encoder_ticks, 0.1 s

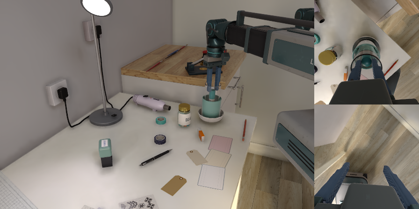R joints 0 178 165 0 -90 0, 794 -170 149, 0 0 -100, 0 -100 0, 80. L joints 13 72 90 0 -89 0, 600 301 149, 1 0 -100, 23 -97 0, 24. Torso joints 649. Camera -338 618 556, 89 -8 -44, -11 -99 -3
2048,178,165,2048,1024,2048,80,2201,72,90,2049,1030,2046,24,649

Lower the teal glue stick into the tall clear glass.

2048,178,165,2048,1024,2048,80,2201,72,90,2049,1030,2046,20,644
